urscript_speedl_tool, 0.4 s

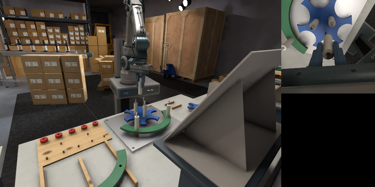R 3 244 770, 0 100 0, -89 0 46, 20. Base. Camera 470, 1 36 93, 100 -2 0

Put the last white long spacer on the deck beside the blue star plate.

speedl(in_tool([-0.046, -0.020, 0.041, 0.00, 0.00, 0.00]), a=5)
rq_move(255)
set_base([0.000, 0.000, 0.000])
